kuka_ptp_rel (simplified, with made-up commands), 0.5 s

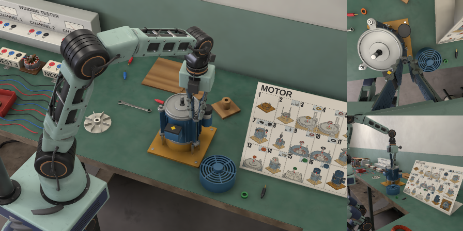R joints 57 16 31 102 -9 65 -38, 417 -234 208, 0 0 -100, 25 -97 0, 16. Torso joints 295. Camera -557 -752 1358, 58 36 -73, 51 -86 -2

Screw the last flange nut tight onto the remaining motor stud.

PTP_REL {A1 8.76, A2 2.00, A3 11.18, A4 -0.18, A5 -4.23, A6 1.04, A7 -56.40}
